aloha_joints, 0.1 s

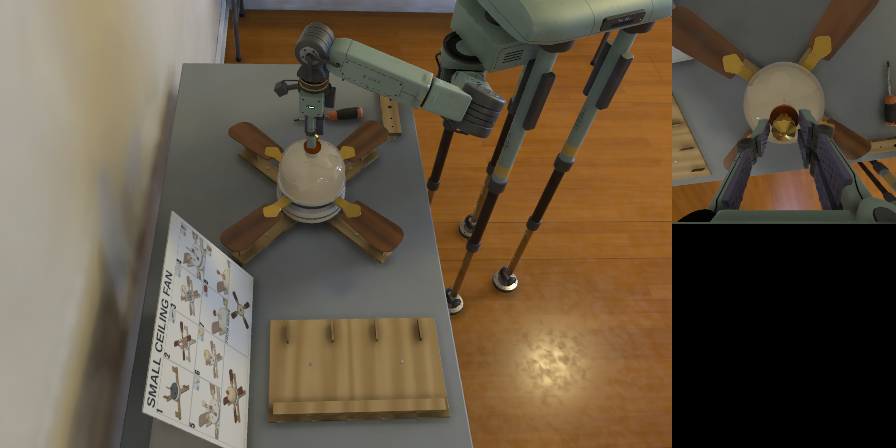R joints -66 117 72 96 60 103 -8, 676 88 1032, 0 0 -100, -49 -87 0, 35. Torso joints 587. Base. Camera 1063 1046 2042, -27 -55 -79, -92 38 5
[-1.157, 2.048, 1.258, 1.677, 1.051, 1.801, -0.144, 0.29, 0.587, 0.000, 0.000, 0.000]

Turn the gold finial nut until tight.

[-1.162, 2.051, 1.257, 1.682, 1.052, 1.793, -0.631, 0.29, 0.587, 0.000, 0.000, 0.000]
